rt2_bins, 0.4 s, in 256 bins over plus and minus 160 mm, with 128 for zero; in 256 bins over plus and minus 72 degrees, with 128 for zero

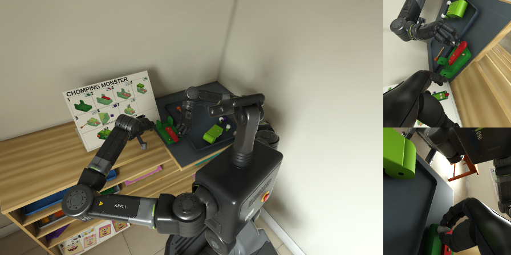R 460 -124 843, 20 36 -91, -86 51 1, 7, tips 15 34 124, 24 58 125, 6 55 125, -10 42 59, -21 40 53. L 539 72 902, 47 0 -88, 0 100 0, 96, tips 15 12 123, 24 -106 124, 6 -106 125, -10 -40 66, -21 -39 60. Base. Camera -86 457 1663, 46 -56 -69, -69 -71 12

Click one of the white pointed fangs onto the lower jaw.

0 128 128 121 128 128 128 255 129 139 124 127 123 126 128 124 126 127 129 126 128 129 126 128 128 128 128 128 128 0 128 128 128 128 128 128 128 128 128 128 128 128 128 128 128 128 128 128
